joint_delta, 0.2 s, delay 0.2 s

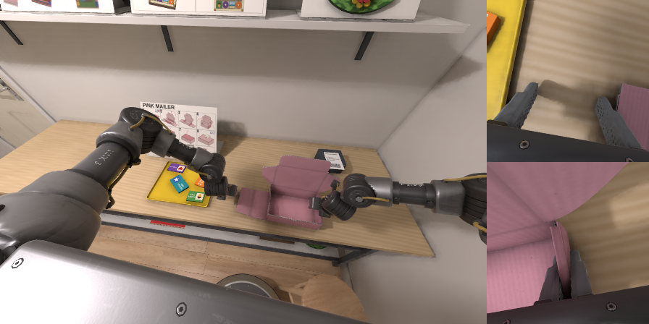R joints 76 36 -114 109 -49 -46 -28, 516 -239 32, 45 0 -89, 0 -100 0, 8. L joints 81 21 -124 106 -51 -44 -10, 513 170 24, 45 0 -89, 0 -100 0, 76. Torso joints 807. Base. Head 11 49. Camera 127 16 700, 65 13 -75, 19 -98 0

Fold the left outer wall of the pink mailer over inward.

R500501500501502500499497 L499479509493478503523500
